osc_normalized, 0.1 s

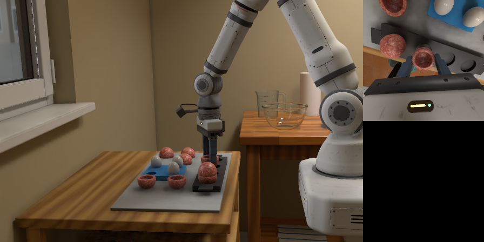R 431 -135 82, 1 0 -100, 42 -91 0, 52. Base. Camera 267 1190 440, 18 -97 -18, -98 -18 -4

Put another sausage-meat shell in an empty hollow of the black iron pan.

[0.000, 0.000, 0.000, 0.000, 0.000, 0.000, 0.08, 0.000, 0.000, 0.000]
